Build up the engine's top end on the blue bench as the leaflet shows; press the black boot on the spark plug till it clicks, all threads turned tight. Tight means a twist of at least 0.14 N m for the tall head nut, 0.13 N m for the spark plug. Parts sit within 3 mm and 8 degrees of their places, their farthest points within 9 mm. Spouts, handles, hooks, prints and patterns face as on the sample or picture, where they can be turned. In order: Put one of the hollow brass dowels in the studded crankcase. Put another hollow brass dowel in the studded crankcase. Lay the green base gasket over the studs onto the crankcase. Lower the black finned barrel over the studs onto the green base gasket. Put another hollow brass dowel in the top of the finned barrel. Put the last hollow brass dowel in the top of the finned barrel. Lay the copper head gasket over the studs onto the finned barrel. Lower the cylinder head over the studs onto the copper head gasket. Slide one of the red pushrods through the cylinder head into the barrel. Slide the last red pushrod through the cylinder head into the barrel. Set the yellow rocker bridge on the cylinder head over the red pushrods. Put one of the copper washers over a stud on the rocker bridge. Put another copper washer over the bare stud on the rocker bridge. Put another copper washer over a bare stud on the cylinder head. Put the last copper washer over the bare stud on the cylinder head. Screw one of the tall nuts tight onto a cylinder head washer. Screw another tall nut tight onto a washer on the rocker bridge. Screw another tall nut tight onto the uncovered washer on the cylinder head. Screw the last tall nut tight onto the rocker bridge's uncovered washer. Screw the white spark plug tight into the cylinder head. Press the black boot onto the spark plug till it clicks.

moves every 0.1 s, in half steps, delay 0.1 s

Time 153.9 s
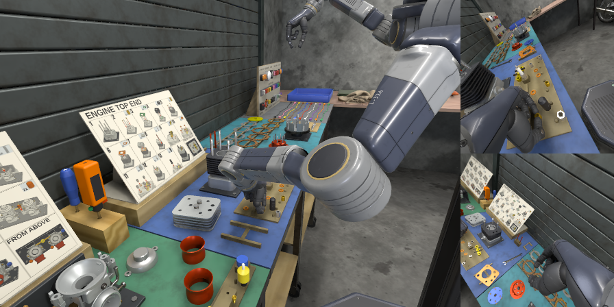C522 R569493540499598482400500507007t515531624i515563626m507544574r490540566l479539560e654484521 L521609415517598496476500403001t517465606i518442608m507456568r490460561l479460555e540539328

L501458498499494502500m500500497r500499497l500499498
L501430498502486501500
L501410498502476501500m500499498l500499498
L490402511502470501500i500508496m500499498r499499499e487466472
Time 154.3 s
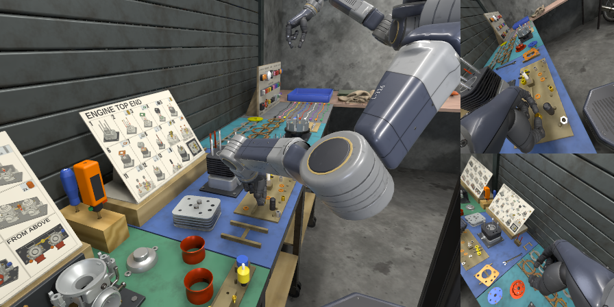C522 R569494540499598482400500507007t515531624i515563626m507544574r490540566l479539560e654484521 L521600415517599497481500402000t518465606i520442608m507456565r491459558l479459553e539535324

L478404527502468501500e473462492
L464416547502468501500e465468519
L456432565502468501500r500498499e459472540
L450440572502468501500e455470552
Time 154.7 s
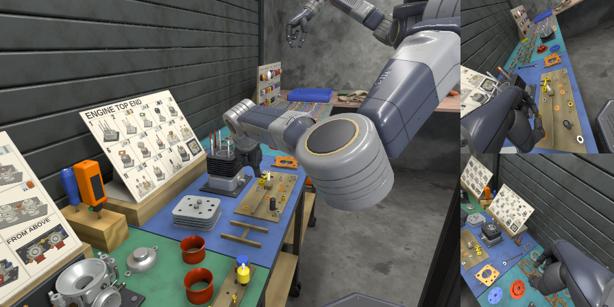C522 R569493540499598482400500507007t515531624i515563626m507544574r490540566l479539560e654484521 L516580421515599502505501400001t518465606i518442608m507455563r490458557l478458551e534528321

L448440572504468502500e457466557
L449440573504468502500e460464561
L451444570504470502500e465464563
L455452561504474502500
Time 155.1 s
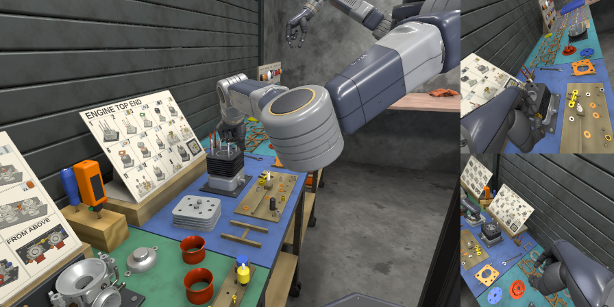C522 R569493540499598482400500507007t515531624i515563626m507544574r490540566l479539560e654484521 L504566438514599507529503404001t518465606i518442608m507455563r490457556l478458551e524520334

L463466549502478501500
L481496526502486501500
L495520506
L502520496
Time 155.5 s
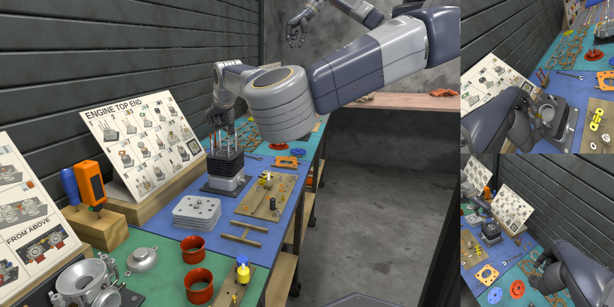C522 R569494540499598482400500507007t515531624i515563626m507544574r490540566l479539560e654484521 L496560449512599510544504410001t518465606i518442608m507455563r490457556l478458551e520516344

hold
hold
hold
hold
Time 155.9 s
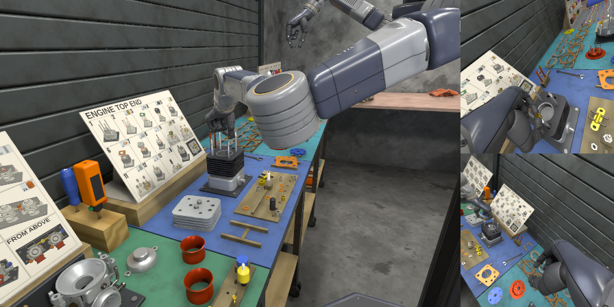C522 R569493540499598482400500507007t515531624i515563626m507544574r490540566l479539560e654484521 L496563449511599511544505410001t518465606i518442608m507455563r490457556l478458551e521517344

L499500497
L498500495
L498504495
L500508496
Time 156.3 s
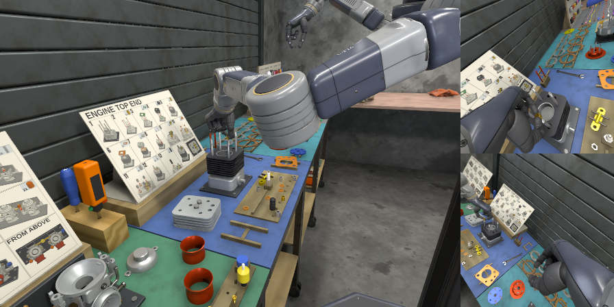C522 R569493540499598482400500507007t515531624i515563626m507544574r490540566l479539560e654484521 L496563449511599511544505410001t518465606i518442608m507455563r490457556l478458551e521517344

L502508496
L501508498
L501510498
L502510496
